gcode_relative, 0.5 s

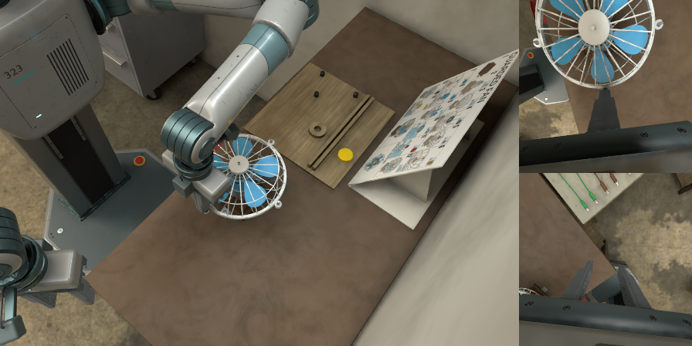R 511 -271 238, 0 0 -100, -72 -70 0, 51. L 528 22 142, 0 0 -100, 100 -1 0, 0. Base. Camera 841 -210 952, -29 40 -87, 78 63 3

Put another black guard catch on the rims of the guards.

T1 G91 G1 X-0.2 Y0.1 Z0.1
T2 G91 G1 X-7.3 Y59.9 Z54.2
